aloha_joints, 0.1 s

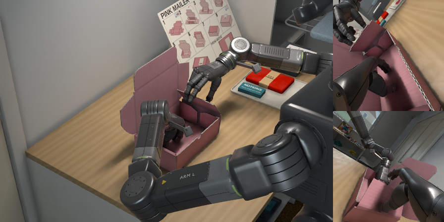R joints 53 45 -50 88 127 -57 -72, 493 -101 125, 6 59 -81, 8 80 59, 89, tips 14 -5 124, 24 98 125, 6 98 126, -10 40 65, -22 39 59. L joints 59 28 -64 91 70 -59 -32, 501 19 18, 15 1 -99, -16 99 -1, 40, tips 15 -21 124, 23 -75 125, 7 -77 125, -10 -40 66, -21 -39 60. Torso joints 240. Base. Camera -302 944 1044, 54 -60 -59, -75 -67 0
[1.032, 0.481, -1.126, 1.587, 1.222, -1.038, -0.556, 0.42, 0.015, -0.021, 0.124, 0.023, -0.075, 0.125, 0.007, -0.077, 0.125, -0.010, -0.040, 0.066, -0.021, -0.039, 0.060, 0.917, 0.783, -0.869, 1.540, 2.214, -0.994, -1.251, 0.92, 0.014, -0.005, 0.124, 0.024, 0.098, 0.125, 0.006, 0.098, 0.126, -0.010, 0.040, 0.065, -0.022, 0.039, 0.059, 0.240, 0.000, 0.000, 0.000]

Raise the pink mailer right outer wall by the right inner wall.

[1.015, 0.478, -1.136, 1.568, 1.215, -1.024, -0.574, 0.60, 0.014, -0.011, 0.125, 0.025, -0.091, 0.126, 0.007, -0.077, 0.125, -0.010, -0.040, 0.067, -0.021, -0.039, 0.060, 0.950, 0.777, -0.902, 1.551, 2.159, -0.988, -1.193, 0.93, 0.015, -0.005, 0.124, 0.024, 0.098, 0.125, 0.006, 0.099, 0.126, -0.010, 0.040, 0.065, -0.021, 0.039, 0.059, 0.239, 0.000, 0.000, 0.000]
